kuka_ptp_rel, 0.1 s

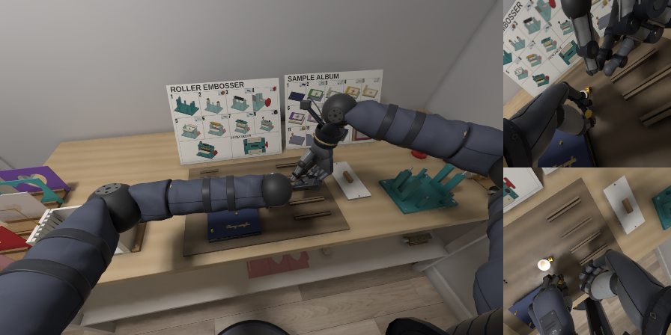R joints 85 57 -87 105 95 -86 120, 482 -206 136, -22 68 -70, 21 -66 -72, 2, tips 15 38 124, 24 55 126, 6 55 125, -10 40 66, -21 39 60. L joints 70 0 -92 93 33 -92 93, 480 -125 45, -1 0 -100, -100 1 1, 11, tips 16 -32 124, 25 -56 126, 6 -59 125, -10 -40 58, -21 -41 52. Torso joints 662. Base. Head -10 46. Camera 130 -14 575, 69 -12 -72, -17 -98 0

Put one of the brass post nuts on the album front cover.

L: PTP_REL {A1 0.11, A2 -0.01, A3 -0.11, A4 -0.02, A5 0.11, A6 0.08, A7 0.09}
L: GRIP(0.6)
L: SET_little({little_x -0.5, little_y -0.9, little_z -1.7})
